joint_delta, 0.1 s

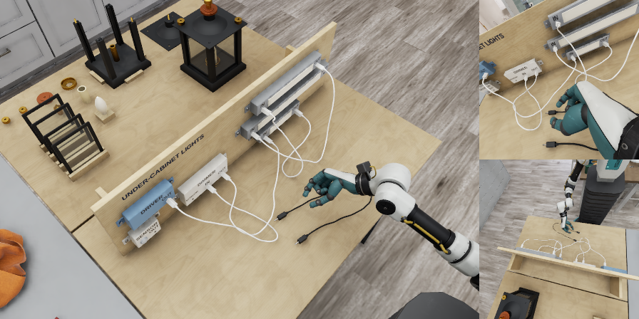R joints -5 23 118 38 -58 60, 468 -218 107, 26 76 -59, 88 -44 -19, 13, tips 15 27 125, 15 67 125, 6 43 74, -10 40 66, -22 39 59. Torso joints 428. Base. Camera 244 298 1058, 39 -41 -82, -73 -68 0

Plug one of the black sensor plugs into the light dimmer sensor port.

R548467418560520302501t500500500i500500500m500500500r500500500l500500500 B500500500
